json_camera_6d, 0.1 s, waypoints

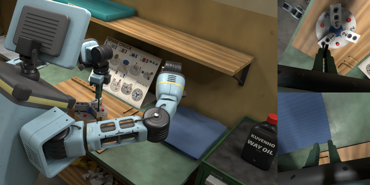R 120 83 1343, -11 86 50, -65 32 -69, 22. L -183 14 1337, -14 85 50, 29 -45 84, 6. Base. Camera 893, 11 -86 -50
{"right": {"position": [0.120, 0.083, 1.343], "rotation": [0.754, 0.398, -0.523, -0.647, 0.317, -0.693], "gripper": 0.022}, "left": {"position": [-0.183, 0.014, 1.337], "rotation": [-0.946, -0.263, 0.187, 0.292, -0.452, 0.843], "gripper": 0.006}, "base": [0.000, 0.000, 0.000]}

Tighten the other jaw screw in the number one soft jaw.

{"right": {"position": [0.120, 0.084, 1.343], "rotation": [0.753, 0.403, -0.519, -0.648, 0.319, -0.692], "gripper": 0.022}, "left": {"position": [-0.183, 0.015, 1.334], "rotation": [-0.824, 0.170, -0.540, -0.549, -0.471, 0.690], "gripper": 0.000}, "base": [0.000, 0.000, 0.000]}
